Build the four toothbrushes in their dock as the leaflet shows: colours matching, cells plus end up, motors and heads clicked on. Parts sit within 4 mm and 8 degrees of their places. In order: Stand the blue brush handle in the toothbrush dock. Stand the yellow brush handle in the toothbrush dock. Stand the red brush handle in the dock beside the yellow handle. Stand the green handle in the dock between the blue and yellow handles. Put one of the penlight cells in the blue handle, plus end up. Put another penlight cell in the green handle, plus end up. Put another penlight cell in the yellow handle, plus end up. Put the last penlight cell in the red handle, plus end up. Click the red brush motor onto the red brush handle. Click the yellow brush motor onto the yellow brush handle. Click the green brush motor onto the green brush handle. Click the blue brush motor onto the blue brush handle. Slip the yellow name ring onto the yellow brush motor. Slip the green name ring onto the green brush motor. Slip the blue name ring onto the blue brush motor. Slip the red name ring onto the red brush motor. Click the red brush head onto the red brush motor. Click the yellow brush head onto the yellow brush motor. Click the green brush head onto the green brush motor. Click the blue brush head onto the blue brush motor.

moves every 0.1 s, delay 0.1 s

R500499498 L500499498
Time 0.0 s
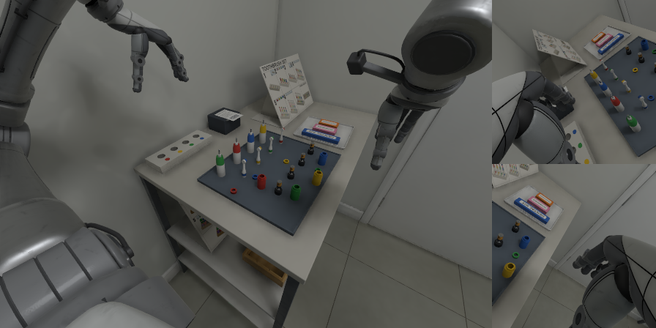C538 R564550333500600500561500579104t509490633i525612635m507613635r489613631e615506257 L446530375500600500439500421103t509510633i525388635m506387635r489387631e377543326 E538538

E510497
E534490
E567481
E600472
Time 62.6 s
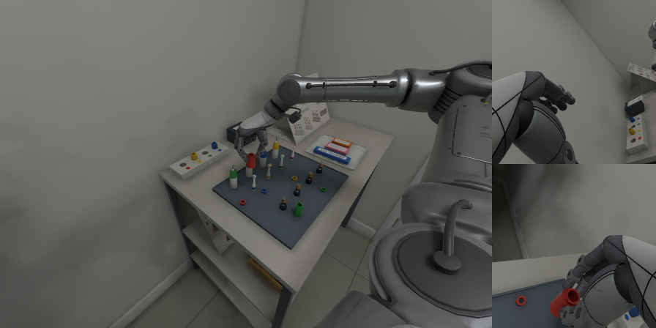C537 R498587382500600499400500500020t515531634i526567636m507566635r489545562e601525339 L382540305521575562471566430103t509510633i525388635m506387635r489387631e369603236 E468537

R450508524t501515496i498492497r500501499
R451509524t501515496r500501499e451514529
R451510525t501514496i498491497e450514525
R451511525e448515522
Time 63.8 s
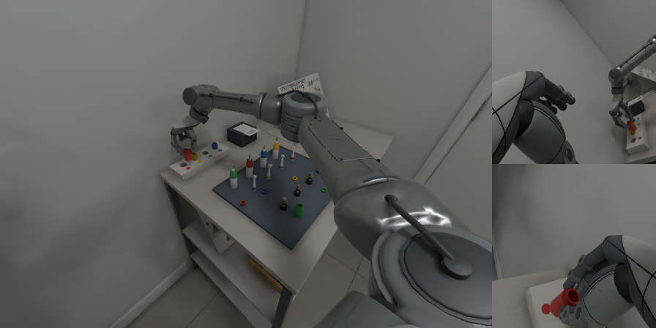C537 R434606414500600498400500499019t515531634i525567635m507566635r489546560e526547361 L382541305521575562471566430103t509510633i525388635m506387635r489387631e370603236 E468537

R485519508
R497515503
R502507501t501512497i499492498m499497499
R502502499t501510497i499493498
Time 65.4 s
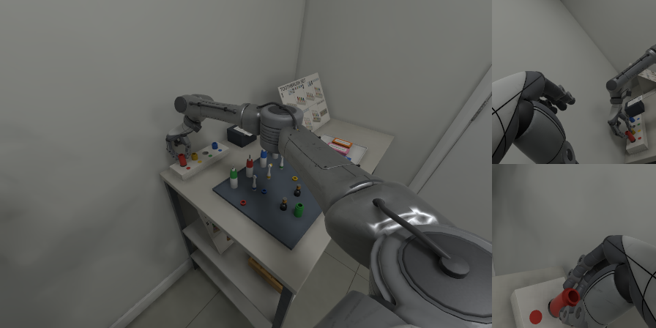C537 R430612417500600499400500500020t515531634i526567636m506566635r489546560e518552359 L382541305521575562471566430103t509510633i525388635m506387635r489387631e370603236 E468537

R501500499498500502500
R501500499498500502500
R502501499
R501503499
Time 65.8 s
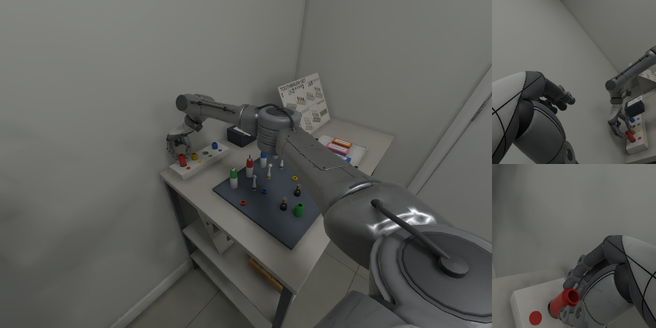C537 R430613417497600497400497500020t515531634i526567636m506566635r489546560e517553359 L382541305521575562471566430103t509510633i525388635m506387635r489387631e370603236 E468537

R502504499
R502504498
R501504498
R501504498
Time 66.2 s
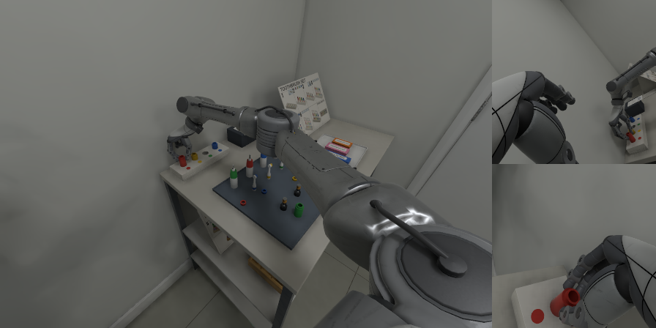C537 R430615417498600497400498500020t515531634i526567636m506566635r489546560e517554359 L382541305521575562471566430103t509510633i525388635m506387635r489387631e370603236 E468537

R501504498
R501504498
R501505498
R501505498t501510497m500498499
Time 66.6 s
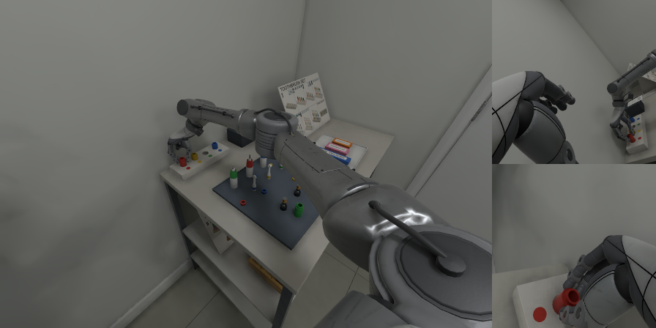C537 R430617417498600497400498500020t515531634i526567636m506566635r489546560e516556359 L382541305521575562471566430103t509510633i525388635m506387635r489387631e370603236 E468537

R502504498
hold
hold
hold
Rt501507499i499494499m500499500
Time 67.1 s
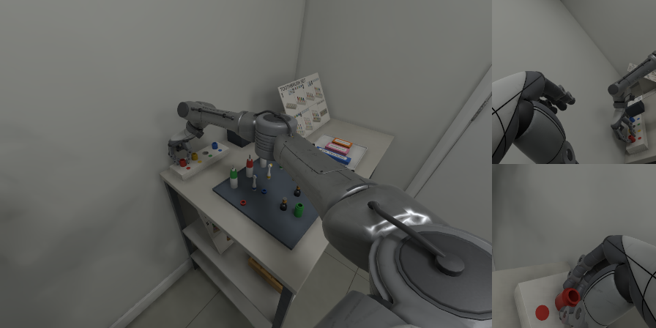C537 R430619417497600497400497500020t515531634i526567636m506566635r489546560e516557358 L382541305521575562471566430103t509510633i525388635m506387635r489387631e370603236 E468537

R501498498t500502500i500498500
R501497498t500499500i500501500m500501500
R501496498
R502491498t500499500m500501500
R502484498i500501500m500502500
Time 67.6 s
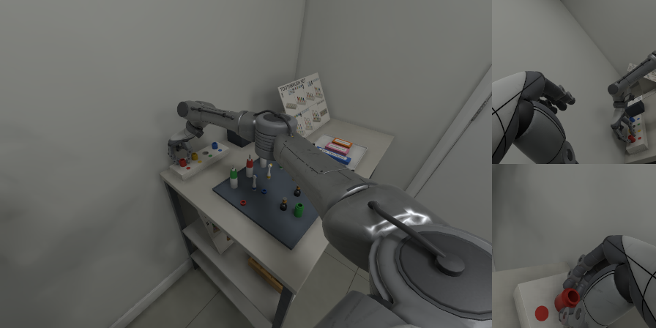C537 R430618417498600497400498500023t515529634i526569636m506567635r489546560e517556359 L382541305521575562471566430103t509510633i525388635m506387635r489387631e370603236 E468537

R501471498t500497500i500504500m500504500e495483501
R501460498t499494500i500509500m500509500r500499504
R503458498t499493500i500509500m500510500r500497506
R506465496500499500500t499496500m500507500r500498508
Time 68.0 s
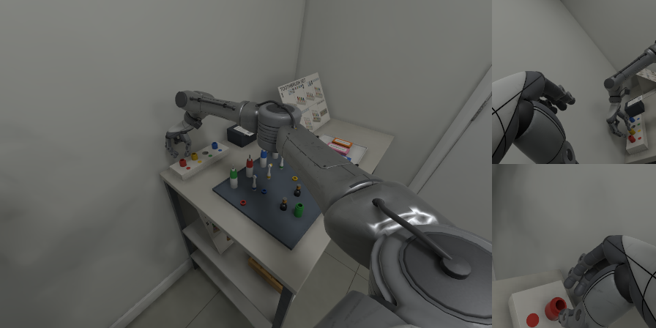C537 R430608417497600497400497500030t515527634i526573636m506572635r489546561e518550359 L382541305521575562471566430103t509510633i525388635m506387635r489387631e370603236 E468537

R517475491500498500500r500499506
R530484483500497500500r500500505
R543491477500496500500e556492506
R550495473500496500500e561492502
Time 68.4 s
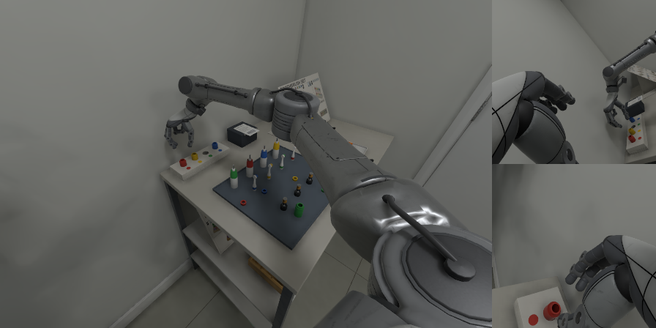C537 R437597413498600498400498497040t514522634i526579636m507579635r489544569e530544362 L382541305521575562471566430103t509510633i525388635m506387635r489387631e370603236 E468537

R552498471499497500500e560494498
R552501471499497499500e556495494
R551502471499497499500e552495491
R551503471499496499500e549495488
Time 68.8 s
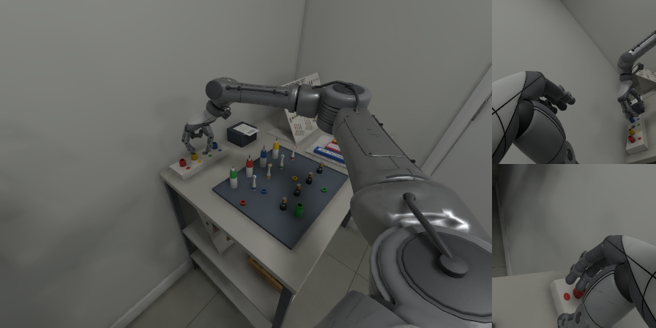C537 R460596401498600499400498492040t514522634i526579636m507579635r489544571e563539360 L382541305521575562471566430103t509510633i525388635m506387635r489387631e370603236 E468537

R551503472499496500500e549494484
R551504472499497500500
R551504471499497499500
R551505471499497499500
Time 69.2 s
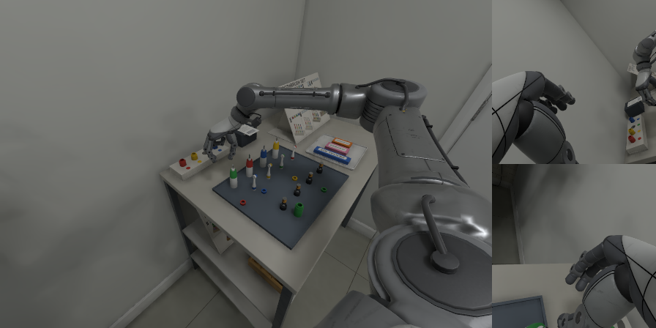C537 R479597391498600499401498488040t514522634i526579636m507579635r489544571e580536354 L382540305521575562471566430103t509510633i525388635m506387635r489387631e370603236 E468537

R550506472499497500500
R550506472499497500500
R551507472499497499500
R550507471500497499500
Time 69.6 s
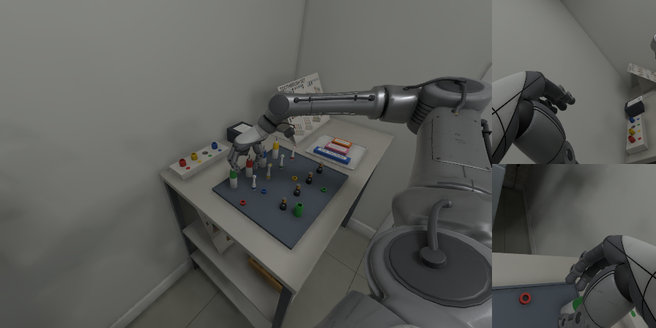C537 R500599379498600499401498484040t514522634i526579636m507579635r489544571e599532342 L382540305521575562471566430103t509510633i525388635m506387635r489387631e369603236 E468537

R550508471500497499500
R550509472499496499500
R549510472499496499500
R547512473500496499500
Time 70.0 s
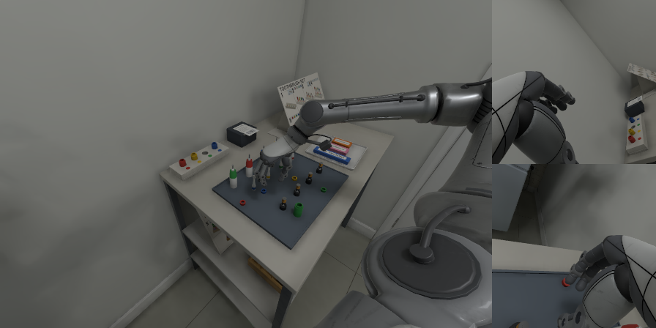C537 R523603366499600500402499479040t514522634i526579636m507579635r489544571e615523323 L382540305521575562471566430103t509510633i525388635m506387635r489387631e369603236 E468537

R542515477500497499500
R533517482499497500500
R519516489499497500500
R508513495
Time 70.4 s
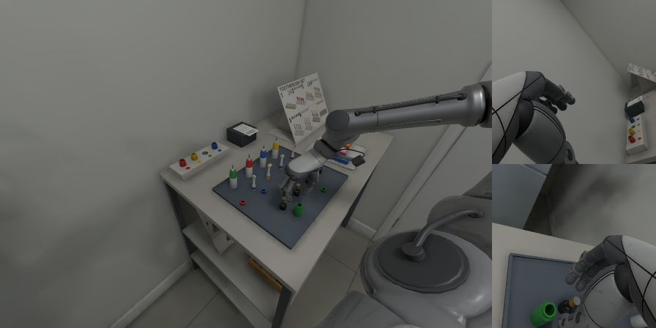C537 R539610358499600500403499474040t514522634i526579636m507579635r489544571e619518315 L382540305521575562471566430103t509510633i525388635m506387635r489387631e369603237 E468537

R502507498
R500502498500500499500
R500499498
hold
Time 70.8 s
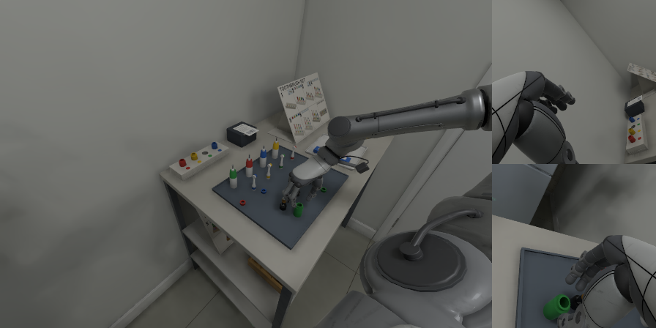C537 R540613357499600500404499473040t514522634i526579636m507579635r489544571e619519315 L382541305521575562471566430103t509510633i525388635m506387635r489387631e369603236 E468537

hold
hold
R499499500
R498499500
hold
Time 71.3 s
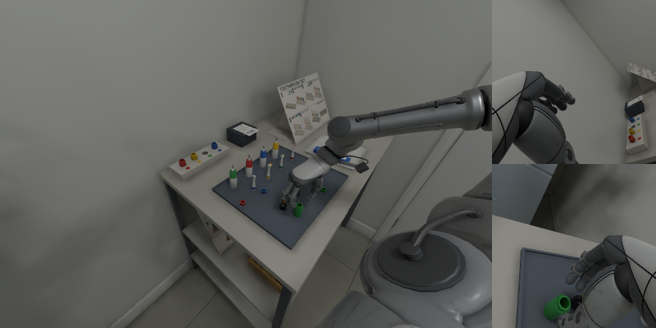C537 R540613357500600500404500473040t514522634i526579636m507579635r489544571e619519315 L382540305521575562471566430103t509510633i525388635m506387635r489387631e369603236 E468537

hold
R500499499
hold
R500504499
R500512499
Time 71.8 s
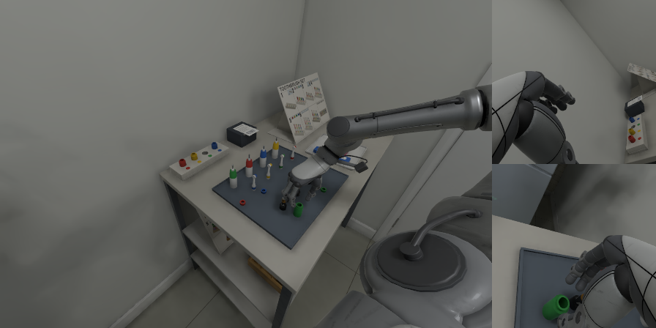C537 R540613357500600500404500473040t514522634i526579636m507579635r489544571e619519316 L382540305521575562471566430103t509510633i525388635m506387635r489387631e369603237 E468537

R500516499
R500515499
R501510498
hold
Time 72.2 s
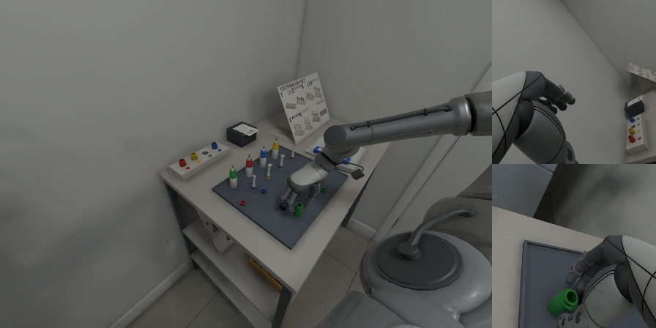C537 R540620357500600499404499473040t514522634i526579636m507579635r489544571e618522318 L382540305521575562471566430103t509510633i525388635m506387635r489387631e369603236 E468537

hold
R499499499
hold
Rt501504500i500495500m500496500
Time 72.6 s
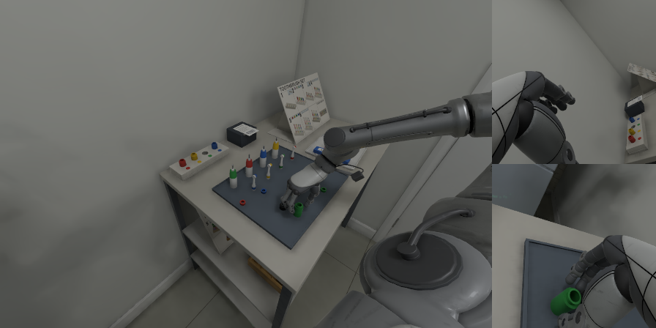C537 R540620357500600500404500473040t514522634i526579636m507579635r489544571e618522319 L382540305521575562471566430103t509510633i525388635m506387635r489387631e369603237 E468537

Rt501506500i500493500m500495500
R500500499i500493500m500495500
Rt501505500i500493500m500495500
Rt501504500i500493500m500495500
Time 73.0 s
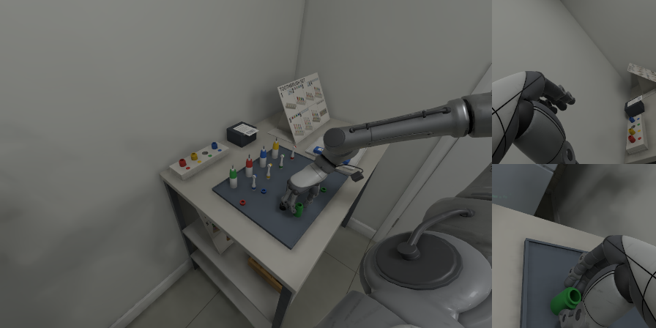C537 R540620357500600500404500473029t515528634i526572636m506573635r489544571e618522319 L382540305521575562471566430103t509510633i525388635m506387635r489387631e369603237 E468537

Rt501504500i500493500m500495500
Rt500499500m500495500
Rt500499500i499498499m500495500
R500495499m500495500
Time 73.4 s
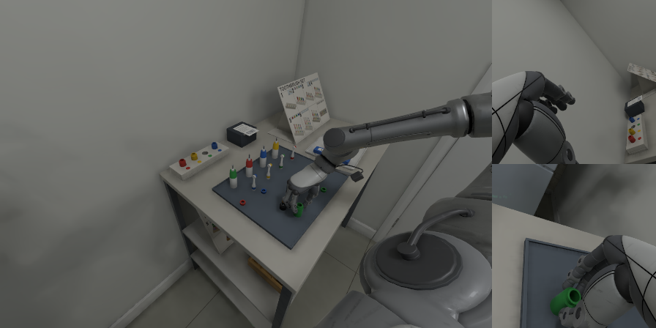C537 R540620357500600500404500473022t515529635i526567637m506567636r489544571e618522319 L382540305521575562471566430103t509510633i525388635m506387635r489387631e369603237 E468537

R500489499m500494500
R500479499t501507499i500495499m500499499
R500468498t501513497i499493498m500498498r500500498
R499464499500501500500t501514497m500498498r500500497
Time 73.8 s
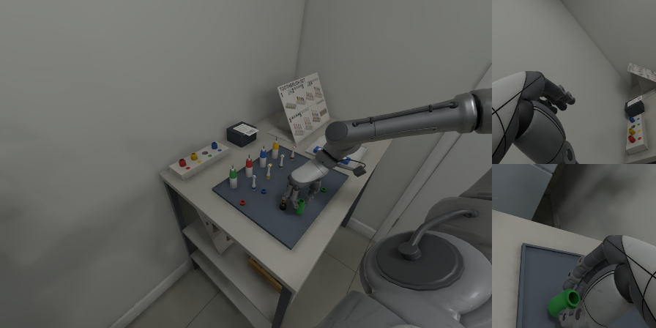C537 R540612357500600500404500474020t515529635i526565636m507564635r489544571e619519315 L382540305521575562471566430103t509510633i525388635m506387635r489387631e369603236 E468537

R497468501500503500500t501514497i499492498m500496498r500500497
R490476508499507500500t501514497i499491498m500495498r500500497
R479483518499512500500t501514496i498490497r500500497
R469488528500514500500t501514496r500500497
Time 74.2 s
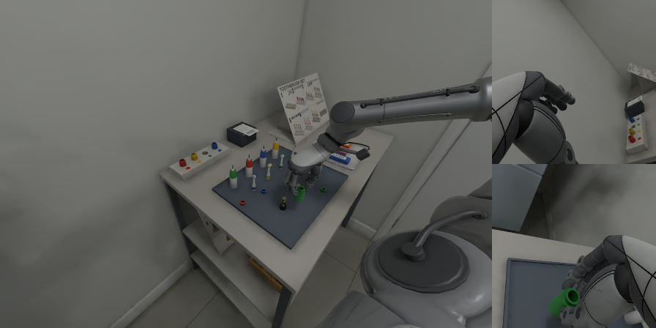C537 R537602360500600500402500481019t515530634i527566636m507564635r489544567e619516313 L382540305521575562471566430103t509510633i525388635m506387635r489387631e369603237 E468537

R462492533500515500500t501515496r500501497
R459495536501515500500t501515496r500501497e482519534
R458496536501514501500t501515496r500501497
R457497536501513501500t501515496r500501497
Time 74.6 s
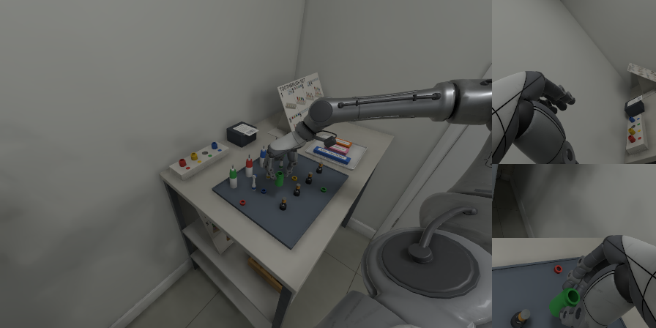C537 R519599377500600499400500505019t515530634i526566636m507564635r489545563e612525328 L382540305521575562471566430103t509510633i525388635m506387635r489387631e369603236 E468537

R458500536501513500500t501515496
R458500536502513500500t501515496r500501499
R458500536502512501500t501515496
R459501536502512501500t501515496
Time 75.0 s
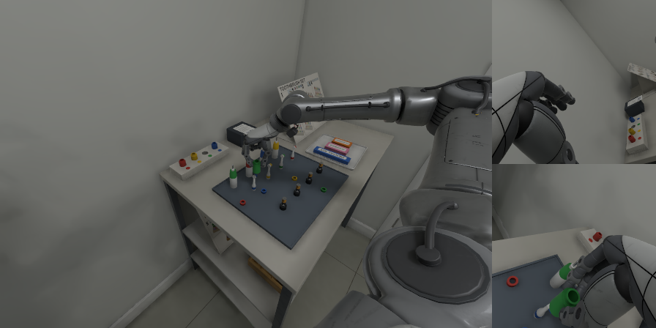C537 R504599390500600498402500521019t515530634i526566636m507564635r489546561e602531339 L382540305521575562471566430103t509510633i525388635m506387635r489387631e369603236 E468537

R459502537502512500500t501515496i498490497e460515529
R459503537502512500500t501515496
R458502536502512500500t501515496
R458503536502512500500t501515496
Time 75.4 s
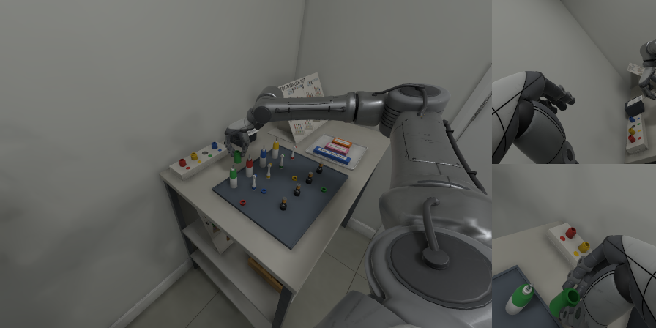C537 R484600408500600498408500540019t515530634i526566636m507564635r489546561e582539353 L382540305521575562471566430103t509510633i525388635m506387635r489387631e369603236 E468537

R458504536502513500500t501515496
R458505536502513500500t501515496e447511517
R459506536502513500500t501515496i499489496
R459507536502514500500t501515496
